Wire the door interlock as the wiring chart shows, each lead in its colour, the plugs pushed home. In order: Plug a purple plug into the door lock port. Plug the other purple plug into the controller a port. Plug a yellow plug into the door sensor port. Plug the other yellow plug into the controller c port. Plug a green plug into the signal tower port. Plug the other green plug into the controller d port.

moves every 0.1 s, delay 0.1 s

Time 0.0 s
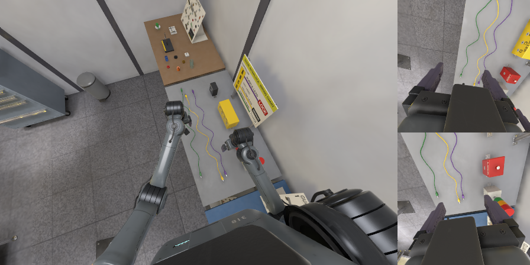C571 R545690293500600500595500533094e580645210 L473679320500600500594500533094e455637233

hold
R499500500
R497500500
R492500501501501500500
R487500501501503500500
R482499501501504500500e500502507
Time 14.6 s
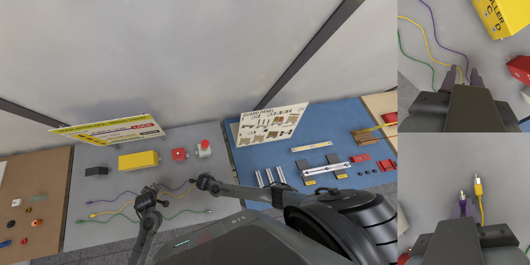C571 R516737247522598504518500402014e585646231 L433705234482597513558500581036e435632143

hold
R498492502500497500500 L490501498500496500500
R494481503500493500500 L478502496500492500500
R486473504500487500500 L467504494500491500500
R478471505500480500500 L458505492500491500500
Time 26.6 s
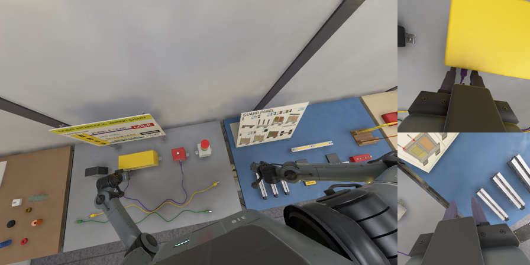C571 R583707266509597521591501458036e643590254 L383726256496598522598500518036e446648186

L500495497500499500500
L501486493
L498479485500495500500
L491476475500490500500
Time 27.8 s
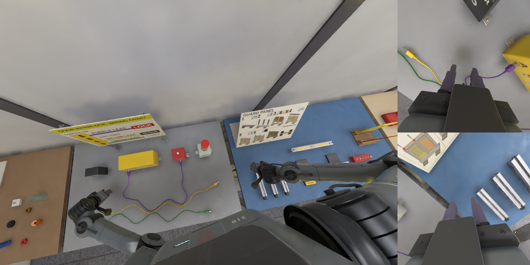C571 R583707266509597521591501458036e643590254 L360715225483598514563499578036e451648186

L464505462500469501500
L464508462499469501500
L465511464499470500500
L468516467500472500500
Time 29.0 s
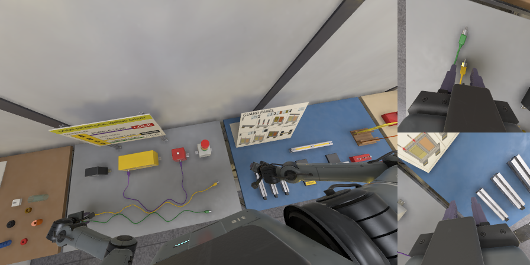C571 R583707266509597521591501458036e643590254 L330728193479598495477500597036e427645186

L500500500
L501504501500500501492
L504512502
L507518502
L505520502
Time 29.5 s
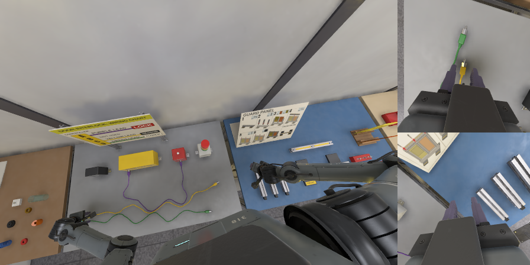C571 R583707266509597521591501458036e643590254 L331730194478597495477500597036e428645186

L501516501
L500511500
L500506500
hold
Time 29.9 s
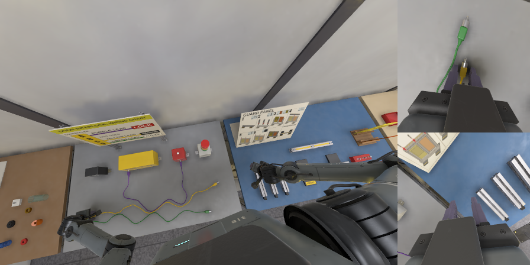C571 R583707266509597521591501458036e643590254 L332737194478597495477500597028e426645187

hold
L500501500500500500472
hold
hold
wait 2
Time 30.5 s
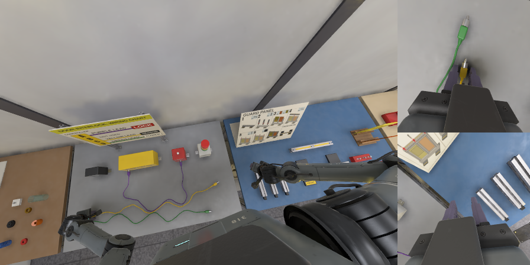C571 R583707266509597521591501458036e643590254 L332737194478597495477500597022e425645187

hold
hold
hold
L501490503500503500500
L501480507500507500500
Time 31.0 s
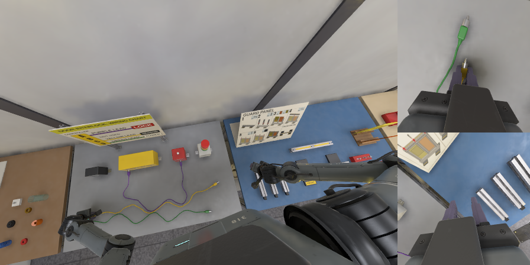C571 R583707266509597521591501458036e643590254 L332737194478597495478500598014e425645187

L501476511500513500500
L502476515500520500500
L502479520500525500500
L503483524500527499500
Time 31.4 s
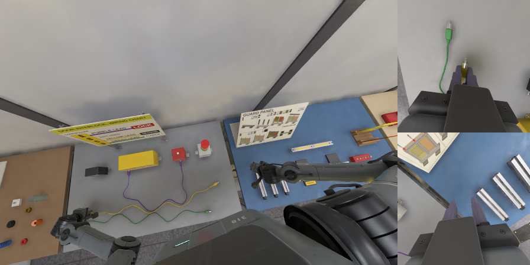C571 R583707266509597521591501458036e643590254 L333727200477597500502500600014e430646185

L504487527500528499500
L504490529501528500500
L504494529501528500500
L503495530500528500500
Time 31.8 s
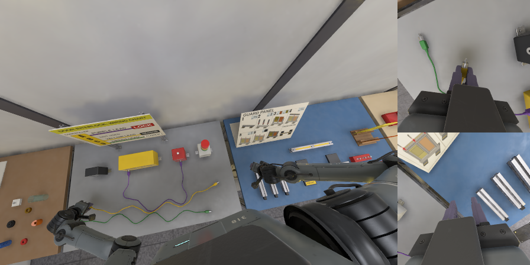C571 R583707266509597521591501458036e643590254 L335721212479597510543500590014e430646185

L503497530500527500500
L503499531500527500500
L503501531500528500500
L502502530500528500500
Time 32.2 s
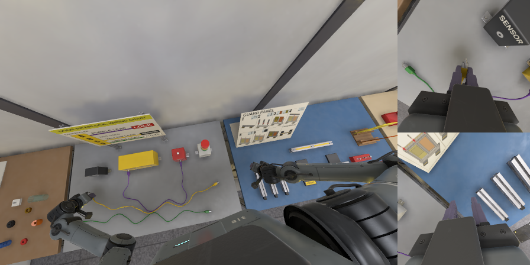C571 R583707266509597521591501458036e643590255 L336721225485597517576501565014e426645187

L501505529500527499500
L500509528500525499500
L498511523501520500500
L498511517501515500500
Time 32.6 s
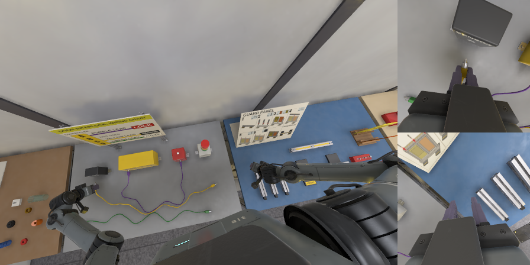C571 R583707266509597521591501458036e643590254 L336724238493598521595500530014e415641191

L499508510500509500500
L498504505500504501500
L500502501500502500500
L500500500
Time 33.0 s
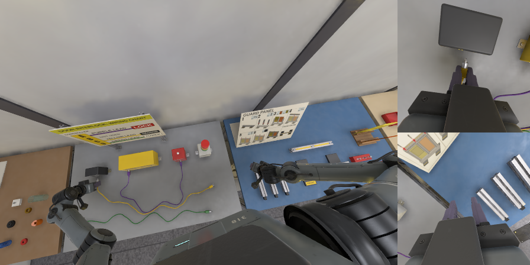C571 R583707266509597521591501458036e643590254 L336727241496597522598500518014e409638193

hold
hold
hold
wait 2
L495500504
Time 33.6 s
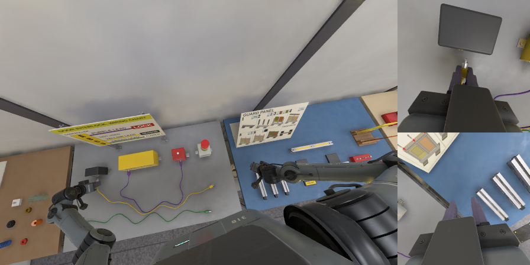C571 R583707266509597521591501458036e643590254 L336727242496597522598500518014e409638193

L491499508
L492498509
L497500507
L500501505
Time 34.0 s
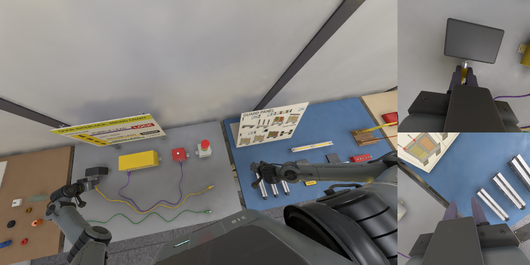C571 R583707266509597521591501458036e643590254 L333726245496597522598500518014e406636196

L499500505
L498499507
L497498511
L497498515
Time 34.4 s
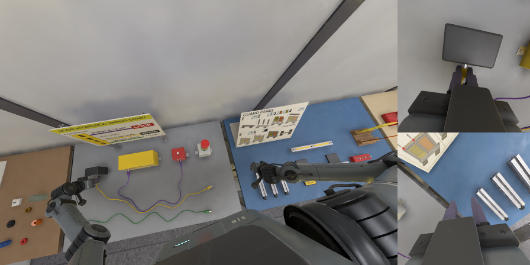C571 R583707265509597521591501458036e643590255 L333727246497598521598500518014e405635198

L496498517
L496498517
L497498512
L498498505
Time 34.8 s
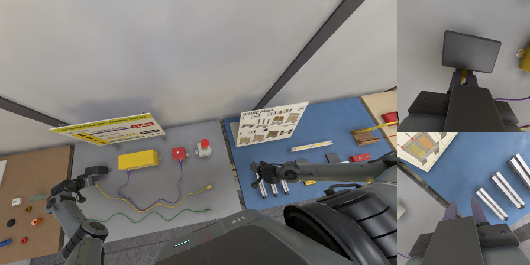C572 R584707265509598520591500458036e643590255 L333727248497598520598499517014e403634200

L500499498
L500499497
L500499498501500501500
hold
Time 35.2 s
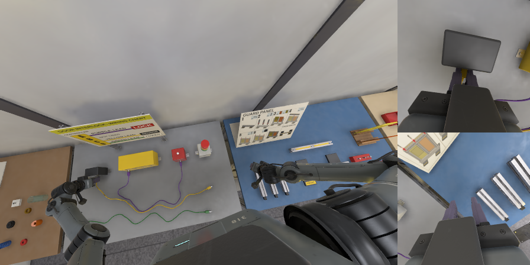C571 R583707266509597521591501458036e643590254 L333727247496597522598500518014e404635198

hold
L500498498500500500522
hold
hold
hold
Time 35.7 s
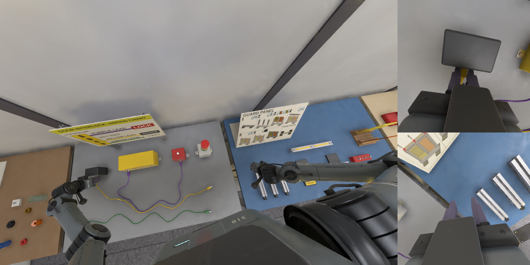C571 R583707266509597521591501458036e643590254 L333727247495597522598501518025e405635198

hold
hold
L500499500
L501491496500501499500
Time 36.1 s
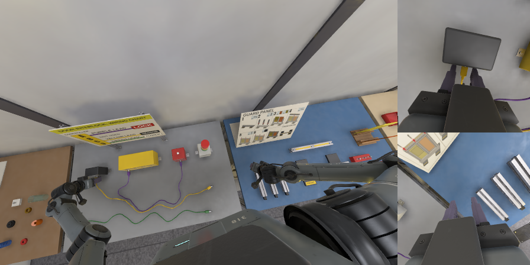C571 R583707266509597521591501458036e643590254 L333726247495597522598501518036e405635197

L505482491500503499500
L515475488500506500500
L528475487500509500500
L543482489500511500500
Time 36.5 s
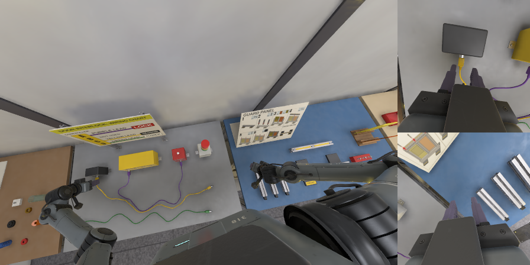C571 R583707266509597521591501458036e643590254 L337718243497597522599501512036e410638194

L555491492500511499500
L562498495500511499500
L563501497500511499500
L563503498500512499500e548509496
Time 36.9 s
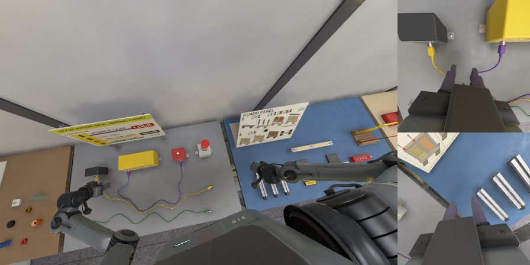C571 R583707266509597521591501458036e643590254 L361714240500597523600501495036e428646190

L563503499500512499500e548506494
L563503499500511499500e547503490
L562502498500511499500
L562502498500511500500
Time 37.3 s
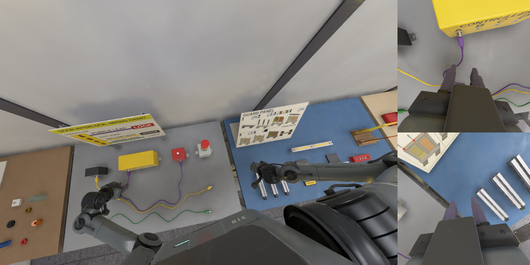C571 R583707266509597521591500458036e643590254 L388714239504597522598501479036e449648186

L562502499500511500500
L562503498500511499500
L561502499500511499500
L561502499500511500500
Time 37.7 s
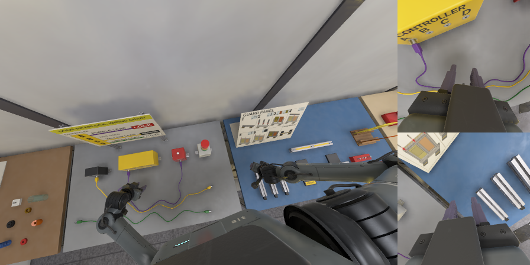C571 R583707266509597521591501458036e643590254 L415715238508597521593500462036e466645174

L561502499500511500500
L561502498501511500500
L560501499501511500500
L561501498500511499500
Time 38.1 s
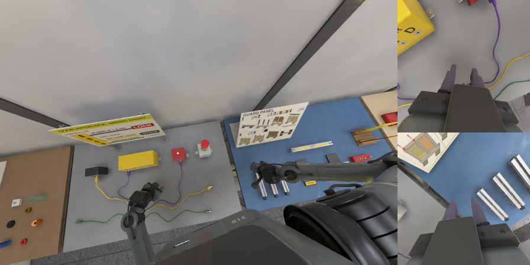C571 R583707266509597521591501458036e643590254 L442716238511598519585500447036e470637153

L562501499500511499500
L562502499501511500500
L562502498501511500500
L562501498500511499500
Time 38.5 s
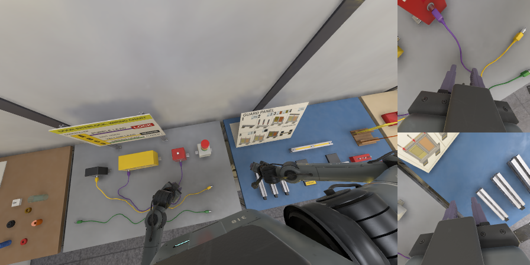C571 R583707266509597521591501458036e643590255 L469717237514598517575500434036e455634142

L563502498500511499500e478512521
L562505497500511500500e486515527
L559509497500511500500
L554513498500511500500
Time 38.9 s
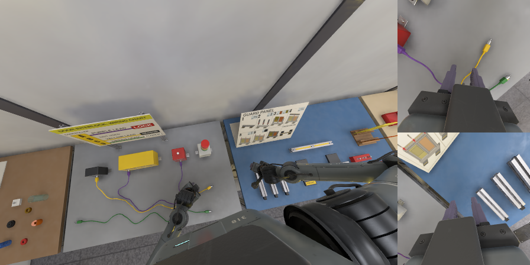C571 R583707266509597521591501458036e643590254 L495718236517598514563500422036e444638151

L547516499500511499500
L535517499500511499500
L525516499500510500500
L515511500500508500500
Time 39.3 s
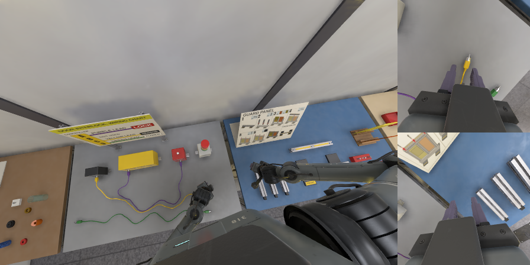C571 R583707266509597521591501458036e643590255 L514725235519597511549500413036e448644162

L508506500500505499500
hold
hold
L500500500500500500500
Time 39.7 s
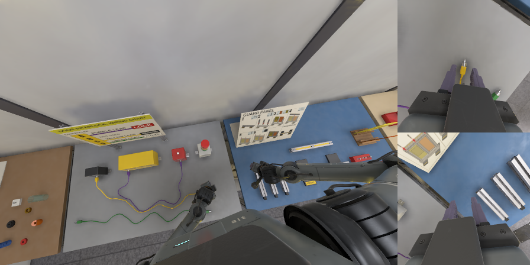C571 R583707266509597521591501458036e643590255 L517728235520597510544500410036e450645165

hold
L499501500500500500492
L497507499
L495515497
L496519497
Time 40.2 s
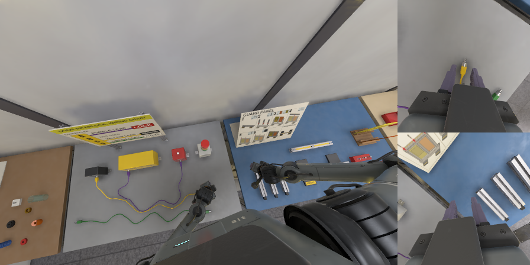C571 R583707266509597521591501458036e643590254 L516729235520597510544500410036e450645165

L498519498
L499514500500501500500
L499508500
hold
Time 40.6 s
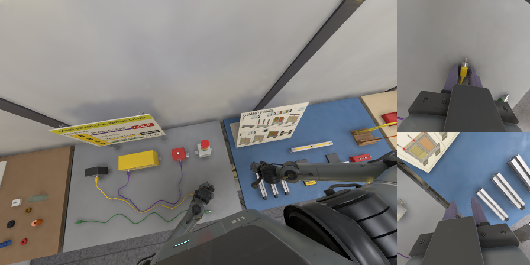C571 R583707266509597521591501458036e643590255 L515737234520597510543500410028e452645166

L500502499
L500502499500500500472
hold
hold
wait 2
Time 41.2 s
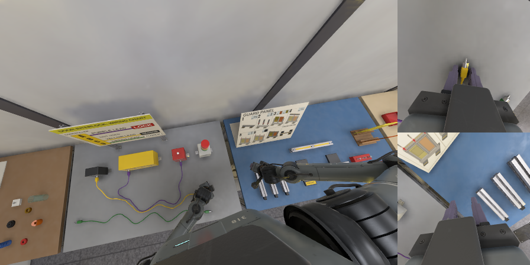C571 R583707266509597521591501458036e643590254 L515737234521597509543500410025e452645166

hold
hold
hold
R492501493500504500500 L496491502500497500500
R483502485500508500500 L491481503500493500500
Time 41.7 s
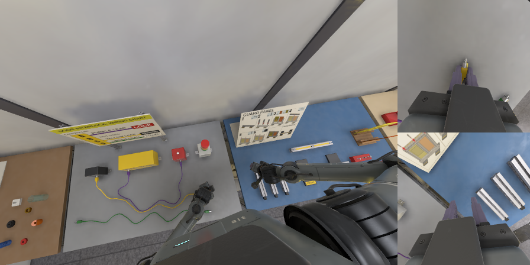C571 R583707266509597521591501458036e643590255 L515737234520597509543500410014e452645166

R474504476500512500500 L482473501500489501500
R470505471500514499500 L474470503500486501500
R467505469500514500500e483537490 L467477504500486500500
R467505470500513500500 L462486505500487500500
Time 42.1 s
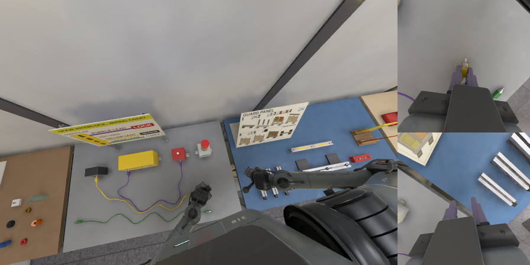C571 R574709256513597519583500444036e640602249 L508727235518598513556500417014e447643160

R468505471500512500500 L461491505500488500500
R469505471500511500500 L461494505500489500500
R472505473501511500500 L461497505500489500500e506492483
R470505471500511500500 L459498507500488500500e510492485
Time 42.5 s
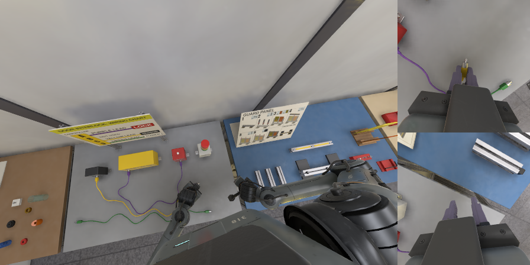C571 R559711243515598516571500429036e627618254 L491722237516597516571500429014e445639152

R465506465500513499500 L453499507500487500500e514493487
R458507458500515499500e441539501 L446498507500485501500e518494490
R455508457500516500500e441537489 L442498507500484501500
R456508457499516500500e448532476 L443498507500484500500
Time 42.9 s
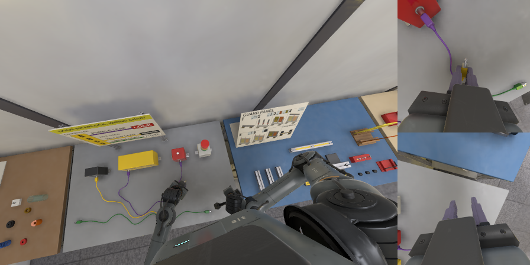C571 R544713228519597513555501417036e605633261 L471721240512598518583500445014e451636146

R458510458499516500500e454527467 L444498506500484500500
R459514460500516500500e460521459 L442497507500483501500
R463518464500516500500 L441498508500483501500
R469519471500516500500 L443499508500484500500
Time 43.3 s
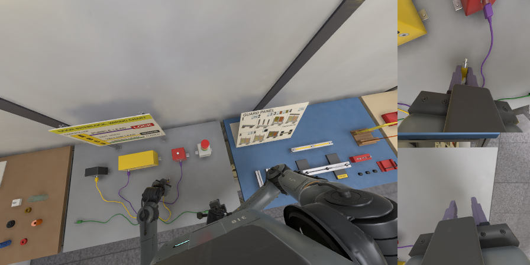C571 R525718210521597508533500406036e584645247 L446720243507597521595500467014e463637149

R477518478500515501500 L445499509500484500500
R484515485500512501500 L447502512500484501500
R491510491500508500500 L455508515500484501500
R496505496500504500500 L465512518500484500500
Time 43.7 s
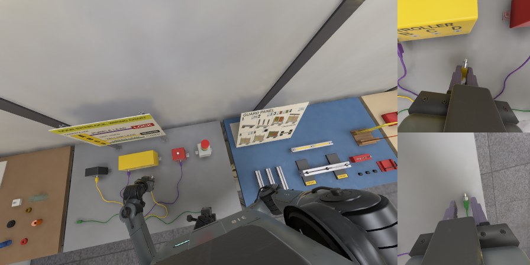C571 R514726200523597502511500401036e576648229 L421720247502597522600500491014e466642163

R499502499 L479513517500485500500
L491511513500487501500
L497508507500491501500
L499504504
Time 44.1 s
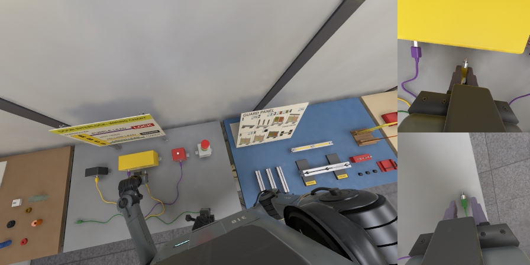C571 R513728199523597502508500400036e575648226 L411726254497597522599500514014e460646171

L500501502500499500500
hold
hold
L496500504
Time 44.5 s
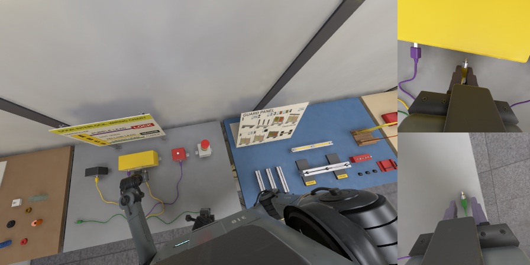C571 R513728199523597502508500400036e575648226 L411727255496597522598500518014e459646171

L493499508
L494499509
R500500500500501500500 L497499506
L499500505
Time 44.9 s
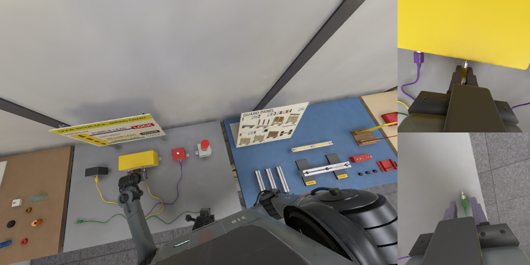C571 R513728199523597502508500400036e575648226 L409726258496597522598500518014e458647174

L499500506
L498499508
L498498512501500500500
L497498515
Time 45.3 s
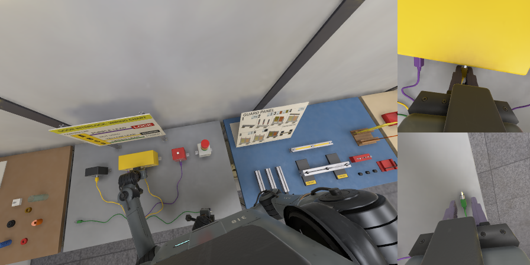C571 R513727198523597501507500400036e575648226 L408727260496598521598500518014e457647176

L497497518
L497498518
L498498513
L499498506
